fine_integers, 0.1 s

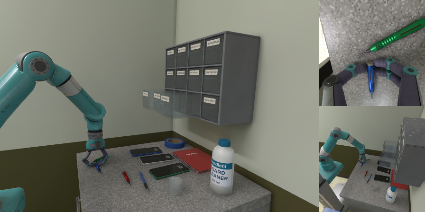R 259 -330 -1, 0 0 -100, 21 -98 0, 11, tips 0 -15 109, 10 10 110, -10 11 110. Camera -521 -312 372, 92 -35 -15, -35 -94 2
25902,-33049,-60,31215,3234,4,1058,0,-1469,10852,967,971,10972,-967,1086,10963

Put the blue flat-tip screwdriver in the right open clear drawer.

25896,-33016,-150,31227,3232,-1,0,0,-798,10446,967,586,10666,-967,584,10658
